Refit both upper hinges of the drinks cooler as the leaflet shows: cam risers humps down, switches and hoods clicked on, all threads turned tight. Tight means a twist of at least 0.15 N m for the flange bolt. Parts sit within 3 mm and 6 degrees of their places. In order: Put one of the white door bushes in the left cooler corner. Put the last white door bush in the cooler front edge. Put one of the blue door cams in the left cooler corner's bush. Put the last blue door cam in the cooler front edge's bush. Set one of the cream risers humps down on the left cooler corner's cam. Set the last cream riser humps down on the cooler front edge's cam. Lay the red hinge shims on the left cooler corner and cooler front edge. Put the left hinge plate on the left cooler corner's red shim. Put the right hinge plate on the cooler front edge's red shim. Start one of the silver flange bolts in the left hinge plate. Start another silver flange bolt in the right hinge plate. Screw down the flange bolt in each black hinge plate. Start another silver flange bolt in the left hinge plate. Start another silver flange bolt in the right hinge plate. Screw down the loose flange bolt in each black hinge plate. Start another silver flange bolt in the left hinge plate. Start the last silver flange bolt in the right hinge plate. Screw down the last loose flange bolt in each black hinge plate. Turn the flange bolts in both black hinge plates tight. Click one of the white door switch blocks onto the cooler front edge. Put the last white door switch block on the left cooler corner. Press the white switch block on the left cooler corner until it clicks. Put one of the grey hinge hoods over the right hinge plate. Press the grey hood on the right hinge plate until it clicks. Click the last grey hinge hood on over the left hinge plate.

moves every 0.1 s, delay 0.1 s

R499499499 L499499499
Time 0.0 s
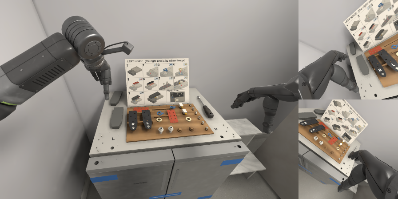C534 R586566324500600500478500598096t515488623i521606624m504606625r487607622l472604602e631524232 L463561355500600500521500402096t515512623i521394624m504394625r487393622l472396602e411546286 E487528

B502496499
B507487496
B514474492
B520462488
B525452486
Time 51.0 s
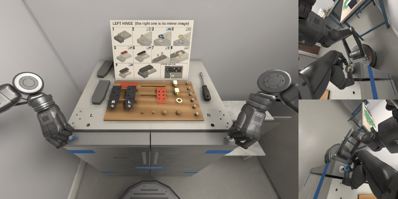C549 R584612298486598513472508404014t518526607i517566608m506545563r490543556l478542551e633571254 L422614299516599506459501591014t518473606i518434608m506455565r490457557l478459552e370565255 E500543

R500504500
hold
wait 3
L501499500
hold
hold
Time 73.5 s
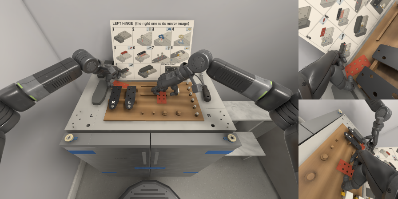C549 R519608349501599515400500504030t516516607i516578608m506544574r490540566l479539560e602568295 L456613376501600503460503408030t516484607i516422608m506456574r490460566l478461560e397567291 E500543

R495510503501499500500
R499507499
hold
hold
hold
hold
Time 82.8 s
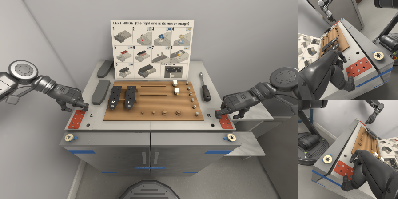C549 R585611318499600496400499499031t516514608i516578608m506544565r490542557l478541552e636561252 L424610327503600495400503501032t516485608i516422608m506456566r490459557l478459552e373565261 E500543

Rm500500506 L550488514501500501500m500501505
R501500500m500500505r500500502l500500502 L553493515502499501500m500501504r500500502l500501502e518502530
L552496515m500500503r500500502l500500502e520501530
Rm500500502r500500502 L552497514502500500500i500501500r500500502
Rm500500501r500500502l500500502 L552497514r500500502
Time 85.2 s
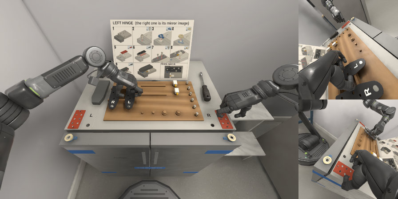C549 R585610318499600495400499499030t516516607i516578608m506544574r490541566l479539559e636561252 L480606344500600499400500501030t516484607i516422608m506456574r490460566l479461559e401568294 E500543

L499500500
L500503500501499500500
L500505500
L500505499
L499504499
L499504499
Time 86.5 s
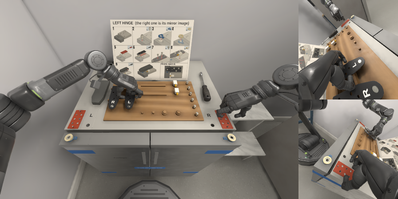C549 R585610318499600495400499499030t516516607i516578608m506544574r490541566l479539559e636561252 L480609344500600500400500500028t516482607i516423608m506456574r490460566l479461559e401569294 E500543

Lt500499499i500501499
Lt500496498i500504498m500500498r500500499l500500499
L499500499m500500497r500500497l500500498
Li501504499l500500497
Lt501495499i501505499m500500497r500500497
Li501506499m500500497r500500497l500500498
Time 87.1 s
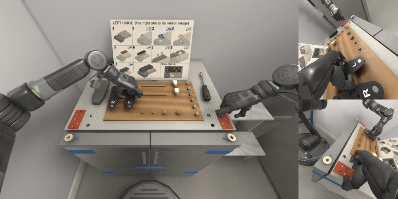C549 R585610318499600495400499499030t516516607i516578608m506544574r490541566l479539559e636561252 L480609344500600500400500500026t516481607i516425607m506456571r490460563l479460557e401569294 E500543

Lt501494499i501507499m500500497l500499498
hold
Lt500492498i501508498m500500497r500499498l501499498
hold
Lt500490497i501509497m500500497r500499498l500499498
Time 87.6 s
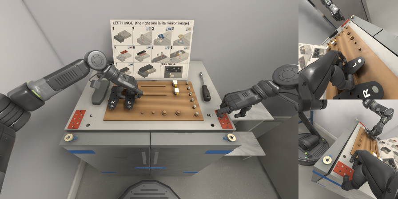C549 R585610318499600495400499499030t516516607i516578608m506544574r490541566l479539559e635561252 L480609344500600500400500500026t517481607i517426608m507456567r490459560l479459554e400569294 E500543

hold
Li501510497m500499498r500499498l500500498
hold
hold
R496493500 L499495499m500500498r499499498l500499499
R491489501 L499491499
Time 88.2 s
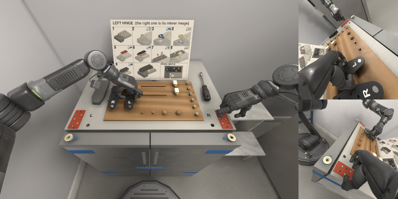C549 R585610318499600495400499499030t516516607i516578608m506544574r490541566l479539559e635561252 L480609344500600500400500500026t517481607i516425608m506455564r490458557l478459552e400569294 E500543

R478488504 L499485499
R466491506 L498482498
R453493508501500500500 L490480494
R445495510 L480481488
R439497511e481507536 L465486480
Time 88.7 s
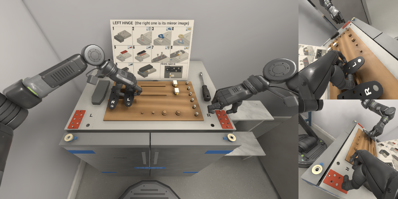C549 R573606320499600496400499499030t516516607i516578608m506544574r490541566l479539559e633563258 L479603343500600500400500500026t517481607i516425608m507455562r490457556l478458551e399567293 E500543

R439497511501501500500 L455492474
R439498511 L448496471
R441498511 L448498470e463496459
R441498511501500500500 L449499470e466493457
R441497512 L450499471e470490457
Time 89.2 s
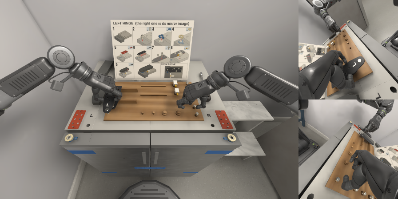C549 R540605327500600497400500500030t516516607i516578608m506544574r490541566l479539559e618567282 L455600330500600501400500500026t517481607i516425608m507455562r490457556l478458551e379564273 E500543

R442498511 L450499471
R442499511501500500500e459500534 L450500471
R442498511e457497531 L452502472
R442498511502500500500 L457507474499501500500
R442498511 L468514480
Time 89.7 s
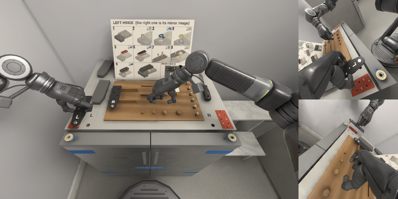C549 R510604334500600497400500500030t516516607i516578608m506544574r490541566l479539559e597567298 L430601316500600501400500500026t517481607i516425608m507455562r490457556l478458551e368559250 E500543

R442498512 L481518488
R443498512 L492518495
R443498511e446494515 L499514498
R444498511502501501500e445492512 L501507499
R446498510e446493508
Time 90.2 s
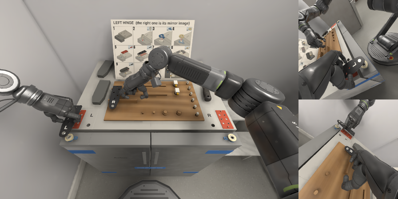C549 R484604339500600498400500500030t516516607i516578608m506544574r490541566l479539559e575566306 L423609312500600500400500501026t517481607i516425608m507455562r490457556l478458551e367559245 E500543

R456500508
R467502506501500500500 L501498499
R479504504
R489506502
R496505501
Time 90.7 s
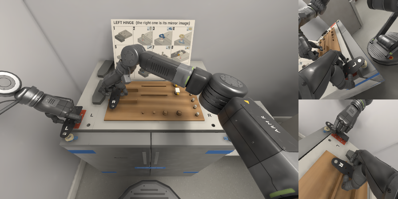C549 R462605344501600499400501501030t516516607i516578608m506544574r490541566l479539559e553564308 L423610312500600500400500501026t517481607i516425608m507455562r490457556l478458551e368559245 E500543

Lt499491497i502511496
hold
hold
hold
hold
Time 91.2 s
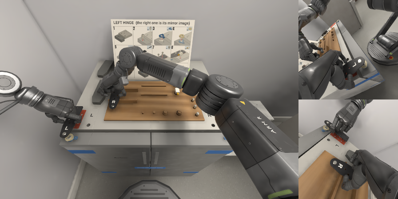C549 R461606344500600500400500501030t516516607i516578608m506544574r490541566l479539559e552565308 L423610312500600500400500501026t516480607i517425608m507455562r490457556l478458551e367559245 E500543

R502498498 L503498499
hold
R502499499
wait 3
R501499499 L501499499501500500500
R502502499 L500501500502500500500
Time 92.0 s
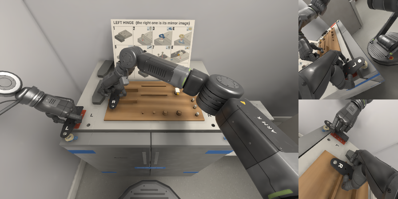C549 R462606344500600500400500501030t516516607i516578608m506544574r490541566l479539559e553565308 L423610312500600500400500501026t516480607i517425608m507455562r490457556l478458551e367559246 E500543

R502504499 L500503500502500500500
R501504499 L500504499
R501503499 L501504499
R501504498 L501504499
R501503498 L502504499
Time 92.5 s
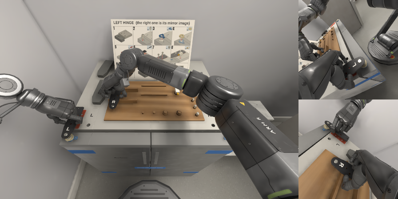C549 R462609344500600500400500501030t516516607i516578608m506544574r490541566l479539559e553566308 L423612312500600502400500501026t516480607i517425608m507455562r490457556l478458551e367559245 E500543

L502504499
L501504499
Ri499501500 L501504499
L501503499
hold
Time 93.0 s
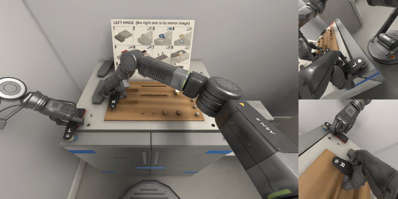C549 R462609344500600500400500501030t516516607i516578608m506544574r490541566l479539559e553566308 L423615312500600501400500501026t516480607i517425608m507455562r490457556l478458551e367560245 E500543

hold
Rt500503500i500497500
Rt501505499i501495500
hold
Rt500501500i500495500
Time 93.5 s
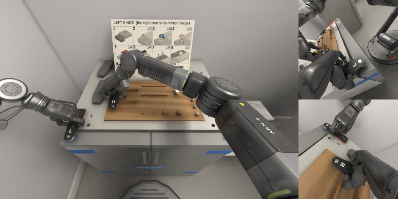C549 R462609344500600500400500501026t516518607i516574608m506544574r490541566l479539559e553566308 L423616312500600502400500501026t516480607i517425608m507455562r490457556l478458551e367560245 E500543

Rt500501500i500498500
Rt500504499i501496498m500500498r500500498l500500499
Rm500500497r500500497l500500498
Rt500505499i501496499m500500497l500500497
Rt500505499i500495499m500500497r500500497
Rt500506499i500494499m500500497l501501498
Ri500493498m500500497r500500497l501501498
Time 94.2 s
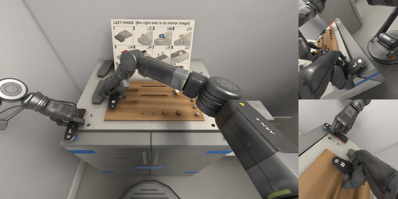C549 R462609344500600500400500501025t516519607i517574607m506544570r491540562l479539557e553566308 L423616312500600502400500501026t516480607i517425608m507455562r490457556l478458551e367560245 E500543

Rt500507498i501493498m500500497
Rt500508498i501492498m500500497r499501498l500501498
hold
Rt500509497i501491497m500501498r500501498l500501498 L500499500500499500500
hold
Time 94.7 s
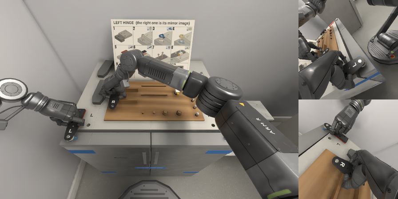C549 R462609344500600500400500501025t516519607i516574608m506544566r490541560l479541554e553566308 L423616312500600502400500501026t516480607i517425608m507455562r490457556l478458551e367560245 E500543

Rt501510498i502489497m500501498r500501497l500501498
hold
hold
hold
R501495499 L501499499
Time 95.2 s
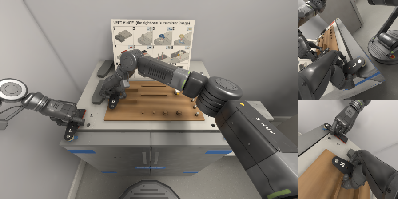C549 R462609344500600500400500501026t517519607i517574608m506545564r490542557l478542552e553566308 L423616312501600501400501500026t516480607i517425608m507455562r490457556l478458551e367560245 E500543

R501491499 L501501498500500499500t500493498i501508497
R501484499 L501501498t500498499i500503499
R503481499t500511496i501490496m500500499r500501499l500500499 Lt500501500i500499500
R512480496 Li500498500
R524481493e524490502 L501498499t500502501i500497500
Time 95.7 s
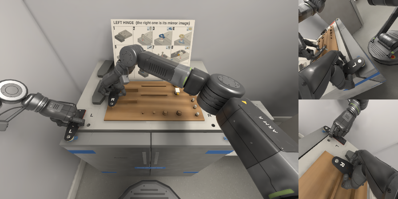C549 R463603343500600500400500501026t517519607i516574608m506545563r490543556l478542551e555564308 L423616312502600501400502500027t516481607i517424608m507455562r490457556l478458551e367560245 E500543

R540486489 L502492499
R552492486 L502485500500499500500t501497500i500504500m500501512r500502510l501503509
R558497484 L505477501500496500500t501491499i500510500
R559498484e556504488 L512473504499494500500t501488499i501512500
R559499483e555503484 L527477512500491500500t500496499i500501499r500500503l500500502
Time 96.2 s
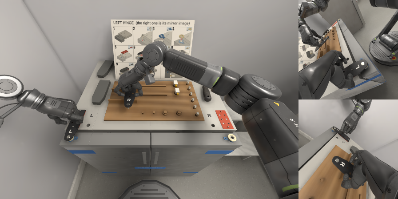C549 R487600337500600500400500501025t517519607i516575608m506545563r490543556l478542551e580564306 L425609313502600501400502495017t517475607i517431608m507457574r490459565l479461559e367559245 E500543

R559499483e553502480 L541484519500490499500t500499498i500501498m500500499r500500499l500500499
R557499484e550502477 L550492523500489499500t500504500i501504500m499500500r500500501l501500500
R558499485e549502473 L553496524500489499500t501500500i500504500l501500500
R558499484e546502470 L553499524500488499500t500498501i500504501m500500501r500500501
R559498484e545500466 L553498524501488499500t500496500i500502500
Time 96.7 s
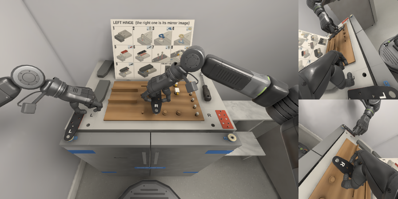C549 R516600329500600500400500501025t517519607i516575608m506545563r490543556l478542551e606565293 L448605324503600501403503476014t517474606i517435608m506457574r490460566l479461560e373564262 E500543

R558499484e542499464 L552499523501488499500t500496500
R558499484e539497462 L552499524501489499500t500498499i500503499
R558499484e537496460 L552499524501488499500t501495498i501506498m500500497r500500497l500500498
R558498484t499510497 L552499525501488499500t500501500i500501500m499500500r501500500l500499500e533503540
R557498484 L551499524501488499500t500498499i500503499m500500499r500500499l500500499e536501538
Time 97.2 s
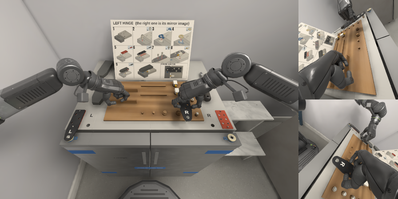C549 R545600321500600500400500501025t517519607i516575608m506545563r490543556l478542551e625563273 L474605336504600502410504457006t518469605i518439607m506457572r490460565l479461558e387567282 E500543

R557498484 L551498524501489499500t500501501i500497501m500500502r500500502l500500501
R557499484 L551499523501489499500i500498501
R557500484 L551500523501488499500r500500501
R554503485 L551499524501488499500
R549507486 L550499524501488500500
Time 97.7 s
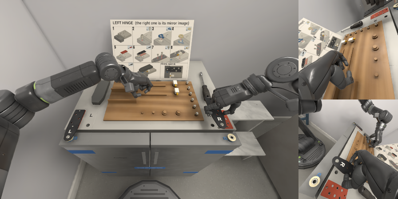C549 R573600314500600500400500501026t516519607i516574608m506545563r490543556l478542551e636559251 L500605349505600503420506440008t518470606i518437608m506457574r490460566l478461559e408568299 E500543

R536514489 L550500525501488500500e553497523
R522518493 L550500524501488499500e554496519
R509518496 L550499525501488499500e556496515
R502515498 L550499524501489499500e559496512
R499508499 L550499524501489499500e562495508
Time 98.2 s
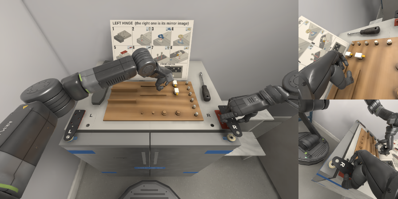C549 R584608311500600500400500501026t516519607i516574608m506545563r490543556l478542551e638558244 L523605361504600504432506427008t518470606i518437608m506457574r490460566l478461559e430567307 E500543

L549499524502488499500e564492503
L548500523502488500500e566483499
L544501521501489500500e564477493
L536501519501491499500e559483490
L527502515501493499500e550493486
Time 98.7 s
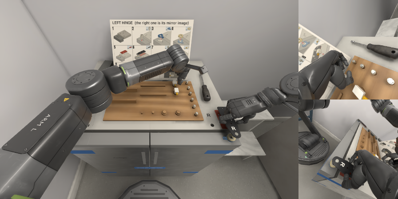C549 R584610311500600500400500501026t516519607i516574608m506545563r490543556l478542551e637558243 L549605373504600506448508415008t518470606i518437608m506457574r490460566l478461559e467559307 E500543

L515506509e534502488
L507508504e521505491
L501506501
hold
hold
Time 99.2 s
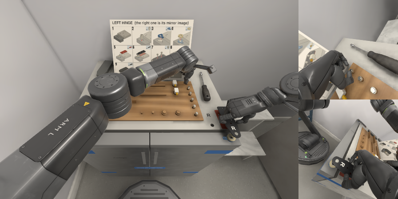C549 R584610311500600500400500501026t516519607i516574608m506545563r490543556l478542551e637558244 L554608376504600507451508413008t518470606i518437608m506457574r490460566l478461559e477560303 E500543

hold
hold
R498498500 L497499499
L496499499
hold
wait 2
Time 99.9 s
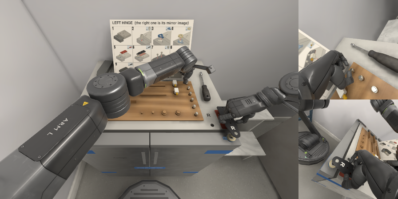C549 R584610311500600500400500501026t516519607i516574608m506545563r490543556l478542551e637559244 L554609376504600507451508413008t518470606i518437608m506457574r490460566l478461559e476560304 E500543

R499498499501500500500 L500500497
R499500498503500499500 L500502497
R499501498504500499500 L499504497501501500500
R499502498 L499504497
R499503499 L498503498
R499504499 L499503499
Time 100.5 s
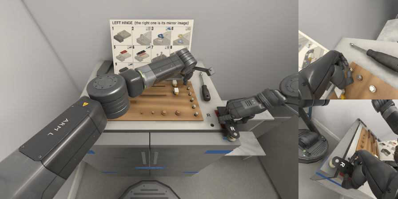C549 R584611311501600503400501501026t516519607i516574608m506545563r490543556l478542551e637558242 L554611375504600508450509414008t518470606i518437608m506457574r490460566l478461559e475561304 E500543

R499505499 L499503499
R499504499 L499503498
R499504499 L499502499
R499504499 L499501499
R499504499
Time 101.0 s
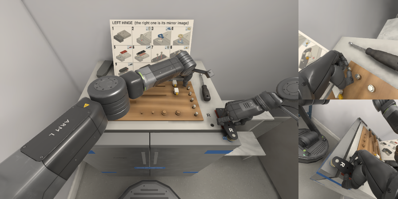C549 R584614311501600503400501501026t516519607i516574608m506545563r490543556l478542551e637559242 L554613375504600508450509414008t518470606i518437608m506457574r490460566l478461559e476562303 E500543

hold
hold
Li500501500
Lt500495500i500505500
hold
Li500505500
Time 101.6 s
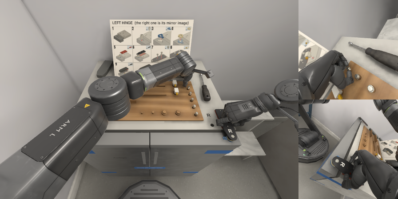C549 R584615311501600503400501501026t516519607i516574608m506545563r490543556l478542551e637559243 L554613375504600508450509414007t518469606i518438608m506457574r490460566l478461559e476562303 E500543

Lt500498500i501505500
Lt500503500i501505500
Lt500501499i500502498
Lt500498498i500503497m500500498r500500498l501500498
Lt500496498i500504497m500500497r500500497
